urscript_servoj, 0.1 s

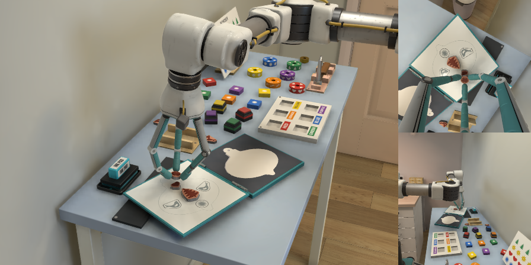R joints 95 8 -82 99 83 -98 94, 569 128 53, 10 -1 -99, 99 -7 10, 20, tips 0 -16 199, 14 9 199, -14 8 199. Torso joints 253. Base. Camera 169 902 648, 36 -79 -50, -91 -41 0
servoj([1.6593, 0.1310, -1.4341, 1.7237, 1.4475, -1.7190, 1.6430])
rq_move(227)
set_thumb([0.000, -0.016, 0.199])
set_index([0.014, 0.009, 0.199])
set_middle([-0.014, 0.008, 0.199])
set_torso([0.253])
set_base([0.000, 0.000, 0.0000])

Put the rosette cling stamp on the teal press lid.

servoj([1.6633, 0.0772, -1.4295, 1.8269, 1.4808, -1.7463, 1.8366])
rq_move(249)
set_thumb([0.000, -0.014, 0.199])
set_index([0.011, 0.008, 0.198])
set_middle([-0.010, 0.007, 0.198])
set_base([0.000, 0.000, 0.0003])
